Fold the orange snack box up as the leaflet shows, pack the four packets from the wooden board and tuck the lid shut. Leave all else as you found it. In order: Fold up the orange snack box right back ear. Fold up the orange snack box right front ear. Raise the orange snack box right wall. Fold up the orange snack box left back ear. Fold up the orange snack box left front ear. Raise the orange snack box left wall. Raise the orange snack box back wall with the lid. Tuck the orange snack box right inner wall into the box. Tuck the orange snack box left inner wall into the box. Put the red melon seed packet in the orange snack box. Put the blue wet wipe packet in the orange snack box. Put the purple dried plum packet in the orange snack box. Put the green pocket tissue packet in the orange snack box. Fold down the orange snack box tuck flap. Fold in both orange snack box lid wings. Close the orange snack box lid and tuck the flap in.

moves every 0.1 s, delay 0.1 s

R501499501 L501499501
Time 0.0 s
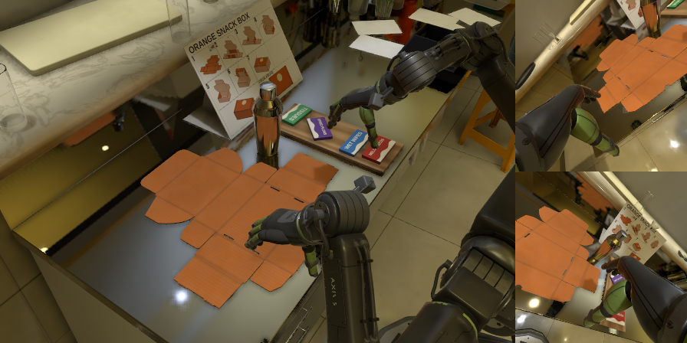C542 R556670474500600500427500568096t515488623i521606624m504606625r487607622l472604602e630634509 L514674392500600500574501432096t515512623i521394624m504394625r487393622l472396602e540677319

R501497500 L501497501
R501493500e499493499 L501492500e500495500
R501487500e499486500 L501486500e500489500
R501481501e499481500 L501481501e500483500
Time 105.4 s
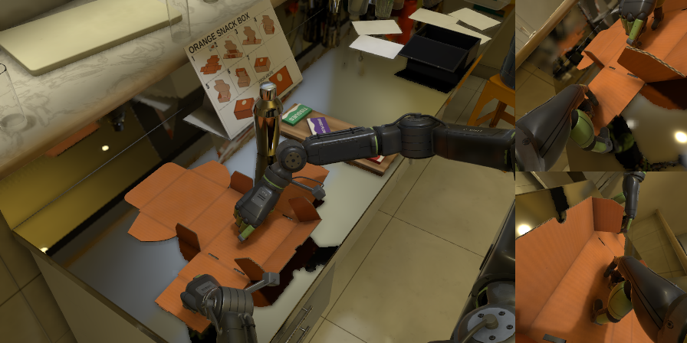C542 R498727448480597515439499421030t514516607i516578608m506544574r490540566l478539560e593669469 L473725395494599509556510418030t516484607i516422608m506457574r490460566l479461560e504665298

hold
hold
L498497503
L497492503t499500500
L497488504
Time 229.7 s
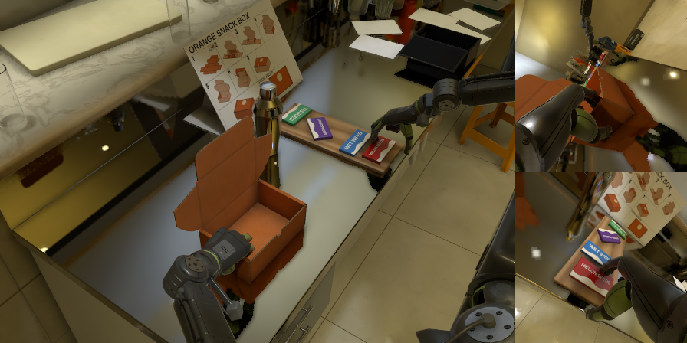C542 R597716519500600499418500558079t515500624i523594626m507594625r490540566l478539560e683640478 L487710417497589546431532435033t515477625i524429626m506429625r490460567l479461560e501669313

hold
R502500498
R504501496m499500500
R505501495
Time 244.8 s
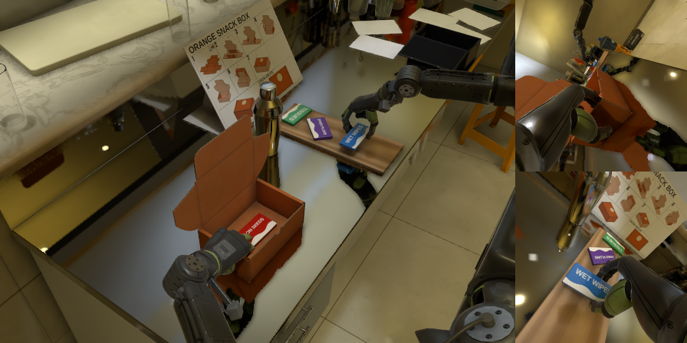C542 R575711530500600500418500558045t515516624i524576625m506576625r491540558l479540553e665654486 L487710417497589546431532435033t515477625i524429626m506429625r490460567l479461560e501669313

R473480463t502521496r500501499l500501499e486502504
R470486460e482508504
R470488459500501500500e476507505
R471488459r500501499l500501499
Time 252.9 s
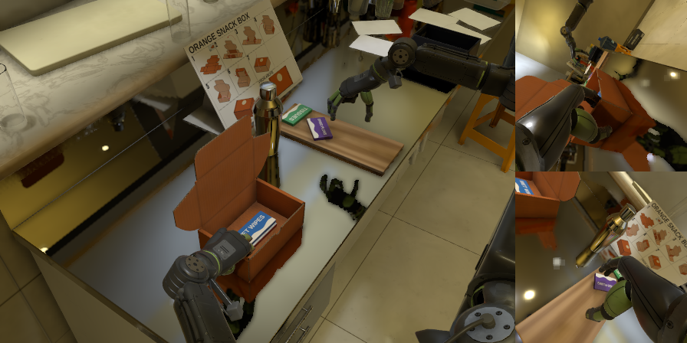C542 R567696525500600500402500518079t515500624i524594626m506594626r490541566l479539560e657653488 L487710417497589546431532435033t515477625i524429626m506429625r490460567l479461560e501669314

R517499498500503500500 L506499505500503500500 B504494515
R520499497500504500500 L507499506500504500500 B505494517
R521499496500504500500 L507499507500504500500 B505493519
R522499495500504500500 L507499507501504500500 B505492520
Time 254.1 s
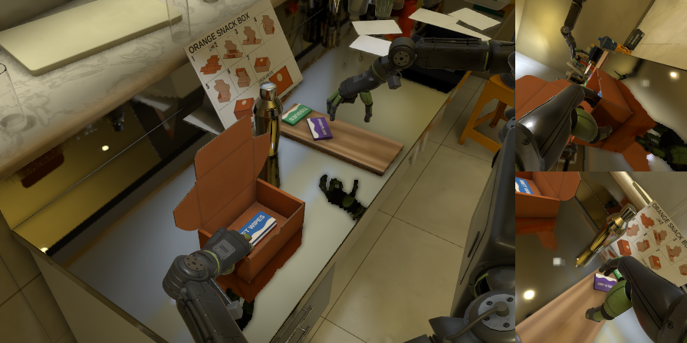C542 R566696525500600500402500517079t515500624i524594626m506594626r490541566l479539560e662638499 L487711417497589546432532435033t515477625i524429626m506429625r490460567l479461560e508671317

R504498498 L502499500 B501498504
hold
hold
R490504513500494500500
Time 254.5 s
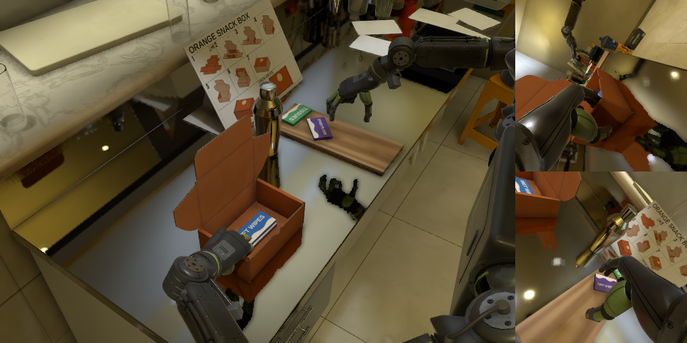C542 R566696525500600500401500517079t515500624i524594626m506594626r490541566l479539560e661637500 L487710417497589546432532434033t515477625i524429626m506429625r490460567l479461560e509671317

R479509529500488500500
R474512535500486501500
R474512535501486501500
R476510533501486500500
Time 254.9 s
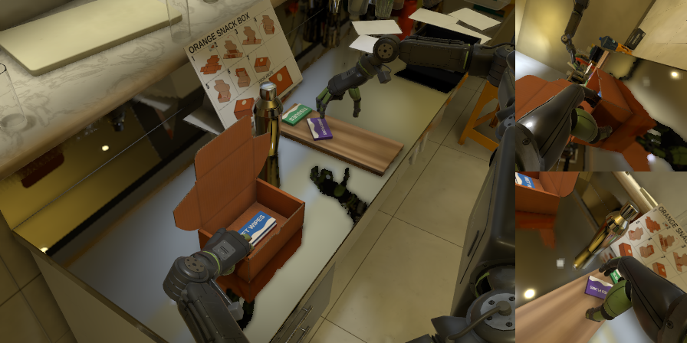C542 R558701538500600499400500500079t515500624i524594626m506594626r490541566l479539560e644650504 L487711417497589546432532434033t515477625i524429626m506429625r490460567l479461560e509671317

R479509530501487500500
R486505518501492501500
hold
R502498501502500500500
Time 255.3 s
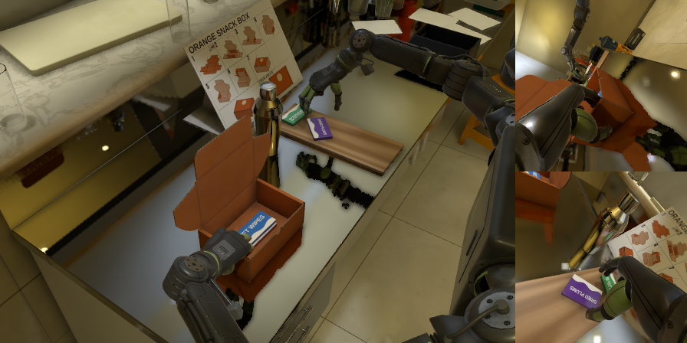C542 R550705548500600499401499485079t515500624i524594626m506594626r490541566l479539560e629656505 L487711417497589546432532434033t515477625i524429626m506429625r490460567l479461560e509671317

hold
R501500499
R499512500
R498527501500501500500
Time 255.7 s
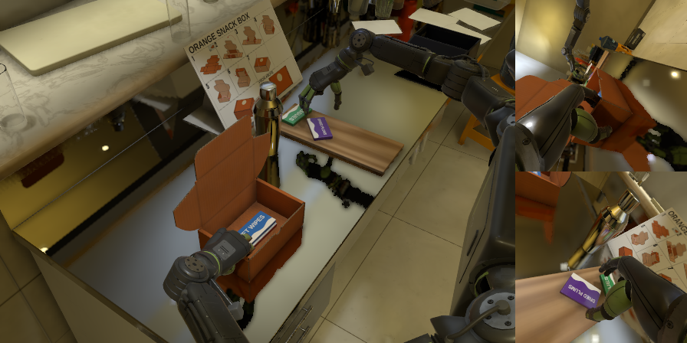C542 R550705549500600500401500485079t515500624i524594626m506594626r490541566l479539560e629656505 L487710416497589546432532434033t515477625i524429626m506429625r490460567l479461560e509671317

R499528501
R500521500
R501515500
R501512499
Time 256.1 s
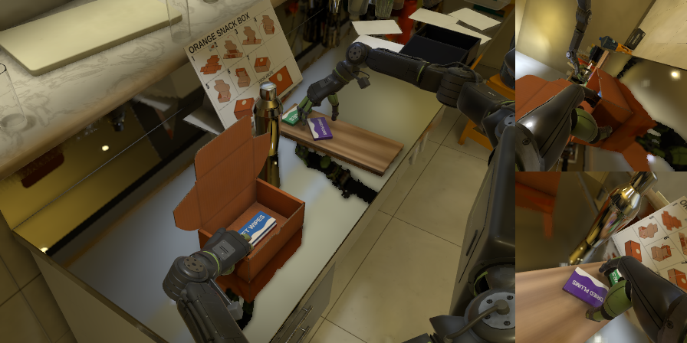C542 R549716549500600500401500485079t515500624i524594626m506594626r490541566l479539560e626660504 L487711417497589546432532434033t515477625i524429626m506429625r490460567l479461560e509671317

R500506498
R500501498
hold
Rt500503500i500498500m500497500
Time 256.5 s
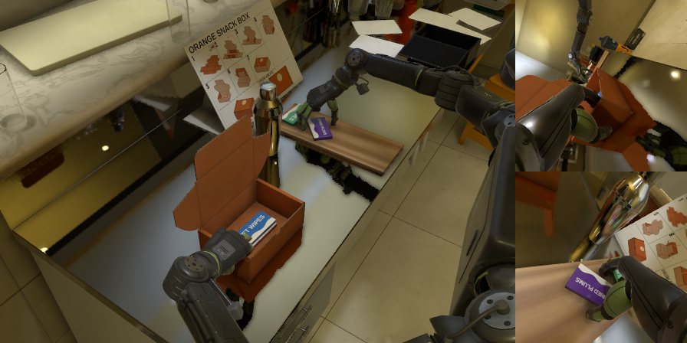C542 R549720549500600500401500485079t515500624i524594626m506594626r490541566l479539560e625662503 L487710416497589546432532434033t515477625i524429626m506429625r490460567l479461560e509671317

R501498499t500511500i500489500m500488500
Rt500511500
Rt500511500i500490500m500488500
Rt500510500i500490500m500495500
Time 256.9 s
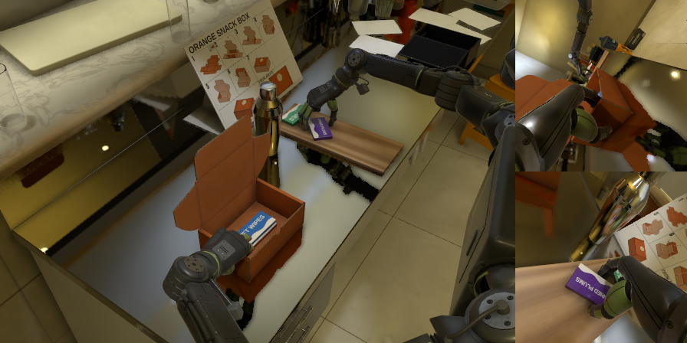C542 R549720549500600500401500485059t515510625i524584626m506583626r490541566l479539560e625662503 L487710416497589546432532434033t515477625i524429626m506429625r490460567l479461560e509671317

Rt500498500i500495500m500499500
Rt500501500i500500499m500498500
Rt501510499i499498499m500494498r500500499l500500498
Rt502520498i499494499m500491498r500500497
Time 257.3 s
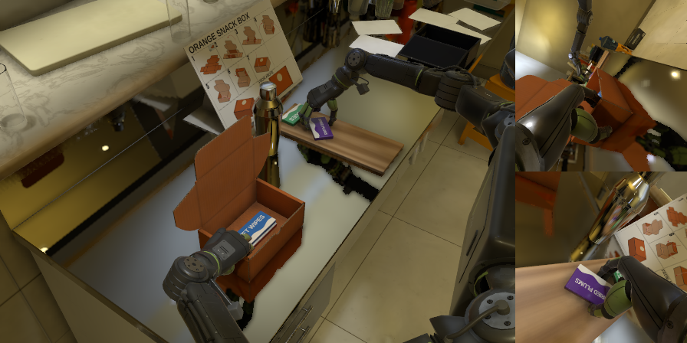C542 R549720549500600500401500485056t515510625i524581625m506580626r490541566l479539560e625662503 L487710416497589546432532434033t515477625i524429626m506429625r490460567l479461560e509671317

Rt501521497i499492499m500490497l501500497
Rt501522497i499489500m500488498r500500497
Rr500500497l501501498
Ri500489499l500500498
Rr500500497l500500498
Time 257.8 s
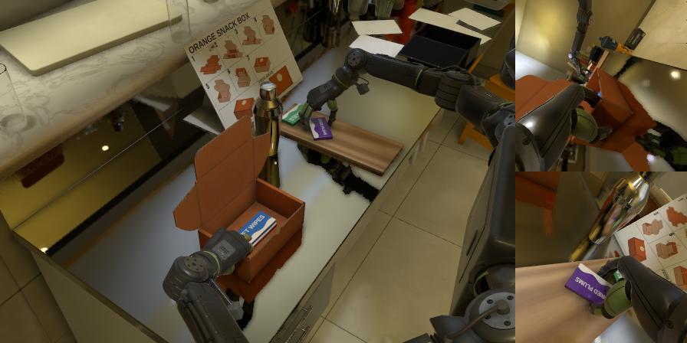C542 R549720549500600500401500485053t515512625i523580626m507580626r490541561l479540556e625662503 L487710417497589546432532434033t515477625i524429626m506429625r490460567l479461560e509671317

hold
R501497498i499490499r500501497l500501498
R504481495
R508462491500501500500e521481505
